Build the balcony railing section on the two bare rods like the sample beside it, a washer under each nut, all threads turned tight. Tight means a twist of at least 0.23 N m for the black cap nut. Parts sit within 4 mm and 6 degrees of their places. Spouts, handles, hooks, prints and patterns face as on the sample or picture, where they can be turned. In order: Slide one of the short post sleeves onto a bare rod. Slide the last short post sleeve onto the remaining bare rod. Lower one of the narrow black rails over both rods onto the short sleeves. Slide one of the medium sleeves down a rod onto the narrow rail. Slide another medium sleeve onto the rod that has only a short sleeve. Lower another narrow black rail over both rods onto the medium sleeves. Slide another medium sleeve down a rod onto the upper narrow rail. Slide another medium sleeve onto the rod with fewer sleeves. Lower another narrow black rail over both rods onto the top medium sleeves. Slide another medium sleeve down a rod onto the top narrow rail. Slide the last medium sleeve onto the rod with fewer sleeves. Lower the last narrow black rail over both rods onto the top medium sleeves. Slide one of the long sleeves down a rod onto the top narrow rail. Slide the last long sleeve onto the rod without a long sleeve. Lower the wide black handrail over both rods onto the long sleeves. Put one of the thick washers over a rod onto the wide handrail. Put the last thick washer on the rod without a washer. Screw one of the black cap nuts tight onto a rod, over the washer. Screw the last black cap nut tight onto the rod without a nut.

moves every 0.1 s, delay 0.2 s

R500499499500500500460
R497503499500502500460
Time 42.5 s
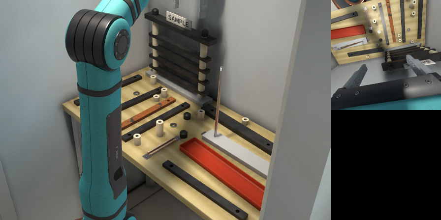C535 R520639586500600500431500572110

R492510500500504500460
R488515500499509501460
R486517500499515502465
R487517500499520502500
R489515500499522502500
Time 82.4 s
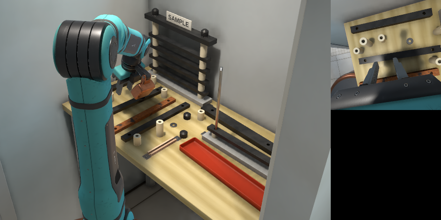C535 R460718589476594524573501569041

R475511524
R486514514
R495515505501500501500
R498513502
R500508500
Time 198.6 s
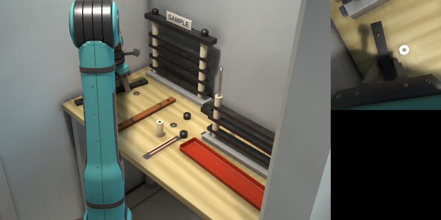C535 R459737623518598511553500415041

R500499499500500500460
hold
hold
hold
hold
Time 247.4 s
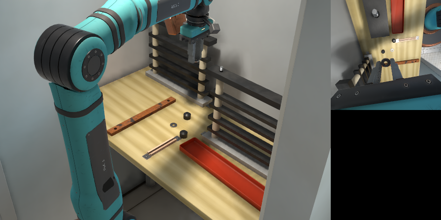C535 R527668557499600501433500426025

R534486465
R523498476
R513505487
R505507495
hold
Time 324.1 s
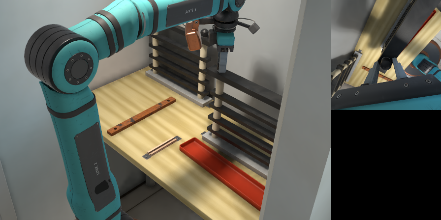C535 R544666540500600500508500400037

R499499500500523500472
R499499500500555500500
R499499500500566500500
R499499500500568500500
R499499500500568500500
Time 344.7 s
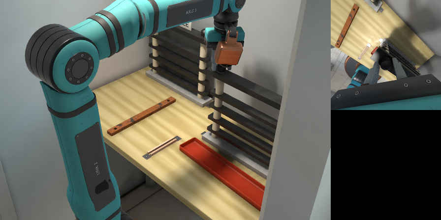C535 R544667540500600500598500520037

R499498499501432499500
R500498499500432499500
R500499499500432499500
R500499500500433500500
R499499499500441500490
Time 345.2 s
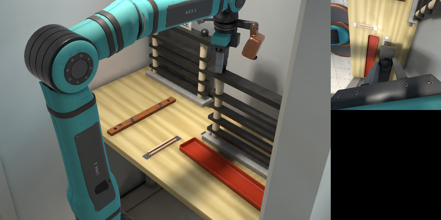C535 R544666539500600500532500595037

R499499499500479500500
R499499499501523500466
R499499500501555500500
R499499500500567500500
R499499500500569500500
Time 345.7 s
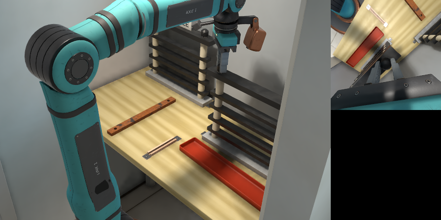C535 R544666539500600500495500600028

R499499500500569500500
R499499500500569500500
R500499499500568500500
R500499499500569500500
R499499499500569500500
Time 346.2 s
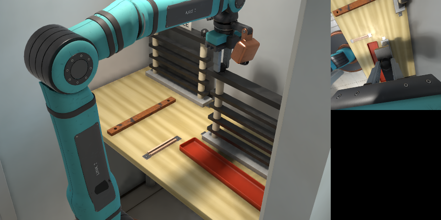C535 R544667540500600500584500554028

R499499499500569500500
R499499499500565501500
R499499499500545501500
R499499499500523500500
R499499499500507500500
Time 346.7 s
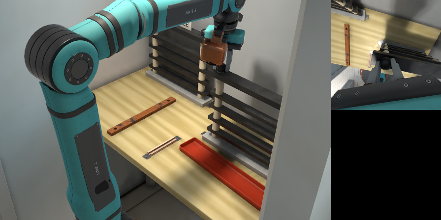C535 R544667539500600500590500457028

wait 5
R498499499
hold
hold
R498499499500477500510
R498499499500454500500
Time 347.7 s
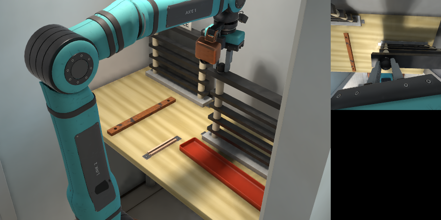C535 R544667539500600500585500447027

R498499500500436500500
R499499500500433500500
R500499500500432500500
R500499499500433500500
R499499499500433500500
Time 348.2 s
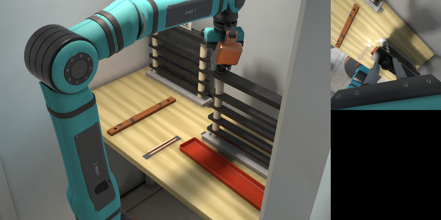C535 R544667539500600500598500520037

R499499499500433499500
R499499499501432499500
R499499499501432500500
R499499499500432500500
R500499500500440500490
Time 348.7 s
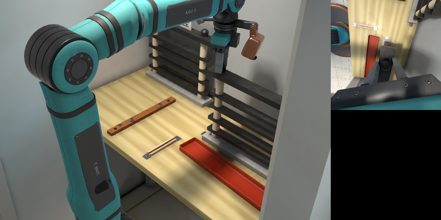C535 R544667539500600500532500595037

R500499500500479500500
R499499499500524500466
R499499500501556500500
R499499500500567499500
R499499500500568500500
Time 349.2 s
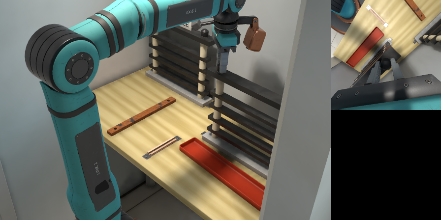C535 R544667539500600500495500600028

R499499499500568500500
R499499499500569500500
R499499499500569500500
R499499498500569500500
R499499498500569500500
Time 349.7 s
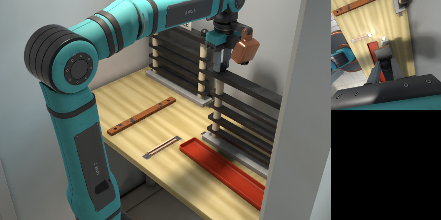C535 R544667540500600500584500555028

R499499498500569501500
R498499499500565501500
R498499499500545501500
R498499499500524500500
hold
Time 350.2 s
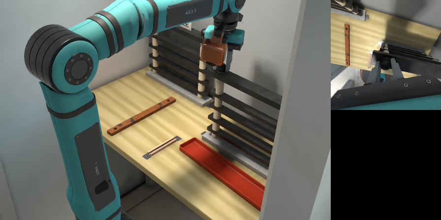C535 R544667539500600500591500458028

hold
hold
R498499500500477500510
R498499500500453500500
R499499500500436500500
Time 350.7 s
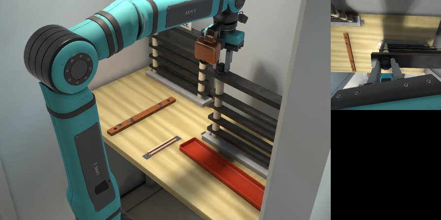C535 R544667539500600500585500447027

R499499500500432500500
R500499499500432500500
R499499499500432500500
R499499499500433500500
R499499500500433499500
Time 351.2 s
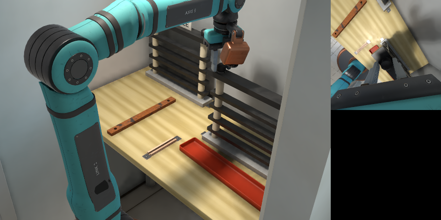C535 R544667539500600500592500540037

R499499499500433499500
R499498499500432499500
R499498499500432500500
R500499500500440500490
R500499499500479500500
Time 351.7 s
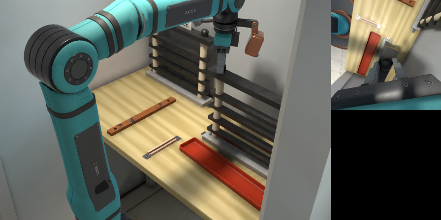C535 R544667539500600500512500599037

R499499499501524500463
R499499500501555500500
R499499500500566500500
R499499499500568500500
R500499499500569500500
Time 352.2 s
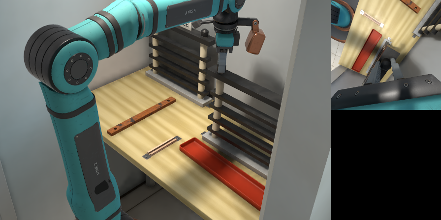C535 R544667539500600500516500599027

R499499499500569500500
R500499498500569500500
R499499498500569500500
R499499498500569501500
R498499499500569501500
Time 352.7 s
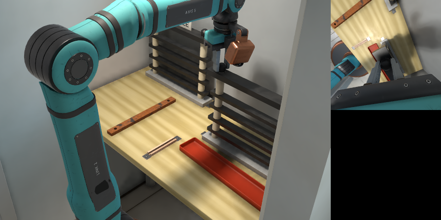C535 R544667540500600500593500536028

R498499499500565501500
R498499499500546500500
hold
hold
hold
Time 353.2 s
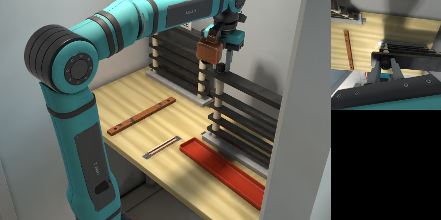C535 R544667539500600500586500449028

hold
R498499500500477501510
R498499500500454501500
R499499500500436500500
R499499501500432500500
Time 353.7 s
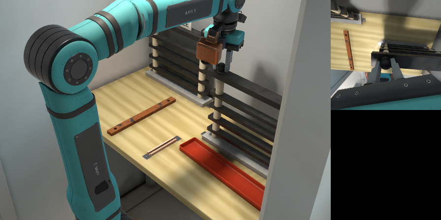C535 R544667539500600500591500459028

R498499500500430500500
R498499500500430500500
R499499500500431500500
R499499500500432500500
R499499499501432500500
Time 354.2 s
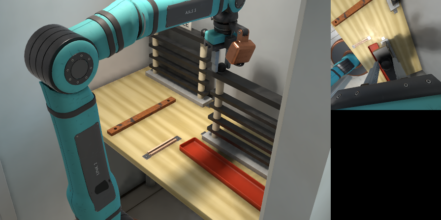C535 R544667539500600500582500558037

R499499499501432500500
R499499499501433499500
R500499499500440499490
R499499499500479500500
R499499499500523500469
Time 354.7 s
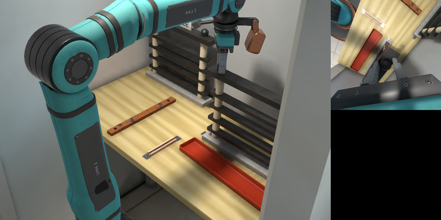C535 R544667540500600500491500600037

R500499500500555500500
R499499500500566500500
R499499500500569500500
R499499499500569500500
R500499499500569500500
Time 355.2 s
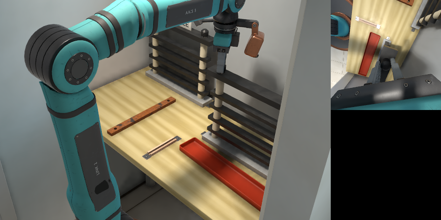C535 R544667539500600500535500594028

R500499498500569500500
R499499498500569500500
R499499499500569500500
R498498499500569500500
R498498499500565501500
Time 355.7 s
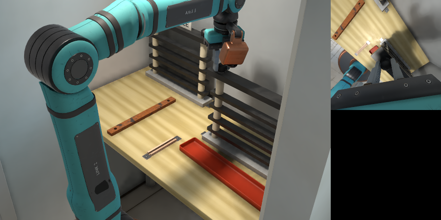C535 R544667540500600500599500516028

R498499499500545501500
R498499499500523501500
hold
hold
R498499500500501500500
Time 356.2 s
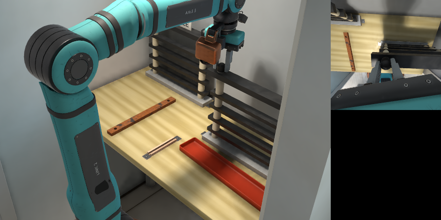C535 R544667539500600500585500448027

hold
hold
R498499500500500500515
hold
hold
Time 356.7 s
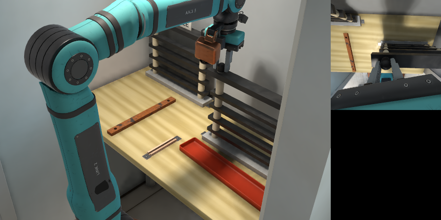C535 R544667539500600500585500447027

hold
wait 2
R496494493
R493489486
R488482476
R484477469
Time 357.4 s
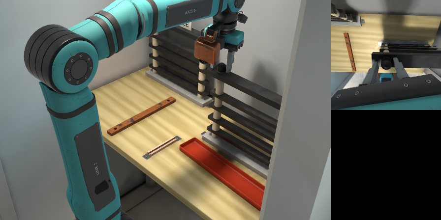C535 R544666539500600500585500447042

R481472462
R478469457
R478469458
R480472462
R486479472
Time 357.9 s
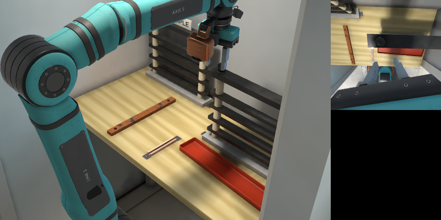C535 R537656525500600500585500447042

R491487481
R495493490
hold
hold
hold
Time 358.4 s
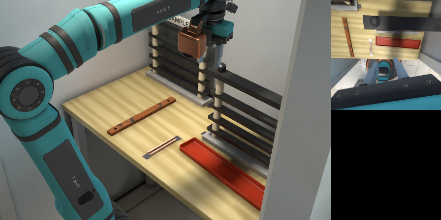C535 R531648514500600500585500447042

hold
hold
hold
hold
hold
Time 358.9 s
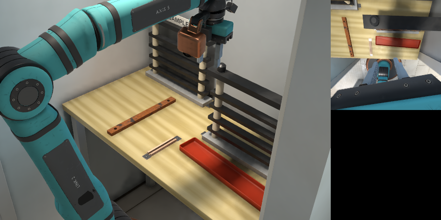C535 R531648513500600500585500447042

hold
hold
hold
hold
hold
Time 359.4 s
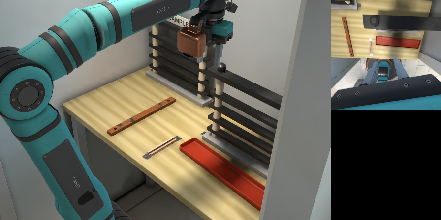C535 R531648513500600500585500447042

done
